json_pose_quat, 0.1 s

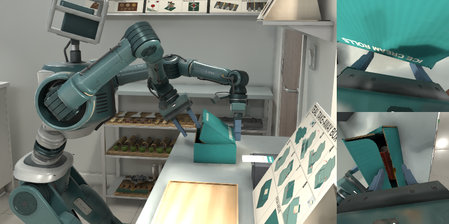R 436 -3 91, 57 -4 -82, -82 4 -57, 48. L 602 33 59, 0 -18 -98, 5 98 -18, 99. Base. Camera 447 -1511 476, -6 98 -21, 100 6 0
{"right": {"position": [0.436, -0.003, 0.091], "rotation": [0.201, -0.657, 0.692, -0.219], "gripper": 0.048}, "left": {"position": [0.602, 0.033, 0.059], "rotation": [0.001, 0.023, 0.995, -0.092], "gripper": 0.099}, "base": [0.000, 0.000, 0.000]}

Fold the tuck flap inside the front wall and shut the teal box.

{"right": {"position": [0.434, -0.003, 0.085], "rotation": [0.178, -0.664, 0.699, -0.195]}, "left": {"position": [0.600, 0.032, 0.058], "rotation": [-0.003, 0.027, 0.995, -0.092]}}
